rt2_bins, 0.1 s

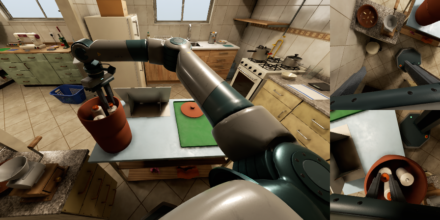R 663 -18 308, 0 0 -100, -61 79 0, 27. L 367 484 500, 0 0 -100, 0 -100 0, 128. Base. Head -31 43. Camera 126 -39 688, 63 -38 -68, -51 -86 0

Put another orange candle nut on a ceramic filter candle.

0 128 127 128 128 128 128 255 128 128 128 128 128 128 0 128 128 128 128 128
